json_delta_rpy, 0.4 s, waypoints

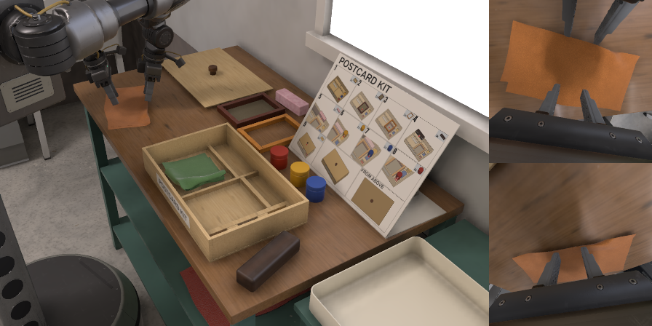R 506 1 40, -21 15 -97, -60 -80 0, 40. L 420 63 40, 21 -16 -96, -60 -80 1, 40. Base. Camera -414 -1212 842, 61 53 -59, 65 -76 0

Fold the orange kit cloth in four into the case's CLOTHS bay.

{"right": {"position": {"x": -17.4, "y": 17.5, "z": -23.0}, "rotation": {"roll": 0.0, "pitch": 0.0, "yaw": 0.5}}, "left": {"position": {"x": -19.0, "y": 18.2, "z": -23.4}, "rotation": {"roll": 0.4, "pitch": 0.0, "yaw": 0.9}}}
